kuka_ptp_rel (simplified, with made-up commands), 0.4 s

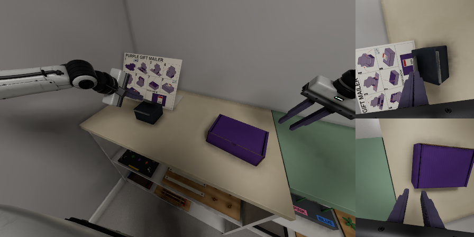R joints 109 53 -102 85 104 -79 -124, 562 -293 1021, 21 18 -96, 39 89 25, 30. L joints 119 72 -120 114 68 -46 -48, 582 328 1022, 72 -12 -68, -67 11 -73, 0. Torso joints 353. Base. Head 15 42. Camera 151 22 1329, 72 19 -67, 26 -97 0

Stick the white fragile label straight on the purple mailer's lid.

R: PTP_REL {A1 -0.11, A2 0.05, A3 -0.06, A4 0.13, A5 -0.09, A6 0.17, A7 0.06}
L: PTP_REL {A1 1.26, A2 -8.27, A3 2.18, A4 2.82, A5 -2.41, A6 -3.52, A7 10.82}
L: GRIP(0.0)
SET_torso({t1 1.5})
